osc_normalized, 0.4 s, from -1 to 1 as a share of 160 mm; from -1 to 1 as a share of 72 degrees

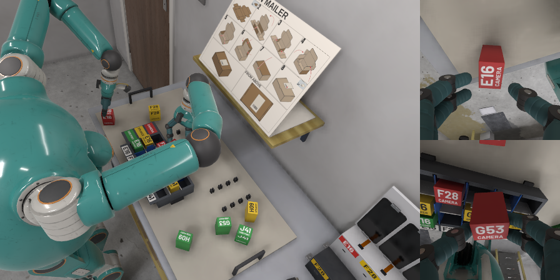R 413 -10 152, -38 -13 -92, 31 -95 1, 39, tips 0 -28 145, 12 28 147, -12 28 146. L 264 327 96, -22 10 -97, -40 -91 0, 45, tips 0 32 145, 12 -31 146, -12 -31 147. Base. Camera 92 -623 990, 40 52 -76, 85 -51 10

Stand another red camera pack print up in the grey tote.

[-0.091, 0.058, -0.016, 0.001, -0.003, -0.209, 0.61, 0.000, 0.000, 0.000, 0.000, 0.000, 0.000, 0.000, 0.000, 0.000, 0.000, 0.000, 0.000, 0.000, 0.000, 0.000, 0.28, 0.000, 0.000, 0.000, 0.000, 0.000, 0.000, 0.000, 0.000, 0.000, 0.000, 0.000, 0.000]
